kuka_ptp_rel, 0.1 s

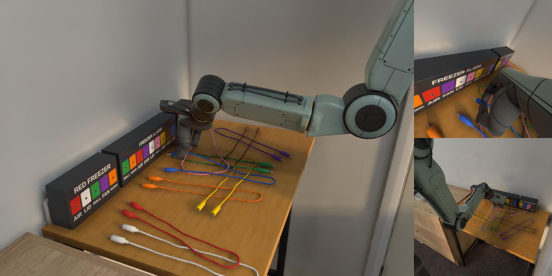R joints -14 8 90 -30 -73 78, 637 52 28, 21 17 -96, 55 -84 -3, 0, tips 22 43 128, 25 67 131, 8 54 76, -13 51 68. Torso joints 721. Camera 131 798 494, 44 -80 -41, -88 -48 0

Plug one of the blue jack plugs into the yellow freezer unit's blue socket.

PTP_REL {A1 0.23, A2 -0.42, A3 2.05, A4 -2.53, A5 -2.09, A6 0.74}
